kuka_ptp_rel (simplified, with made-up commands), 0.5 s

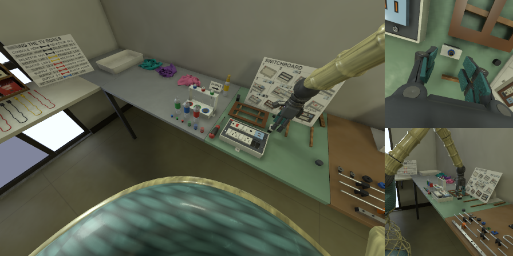R joints 141 10 1 108 -14 -33 111, 713 -283 64, 0 0 -100, 97 -25 0, 56. Torso joints 579. Base. Camera 123 23 602, 60 20 -77, 31 -95 0

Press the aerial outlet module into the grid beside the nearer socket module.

PTP_REL {A1 -1.60, A2 -0.22, A3 -0.17, A4 -0.02, A5 0.18, A6 1.64, A7 -0.14}
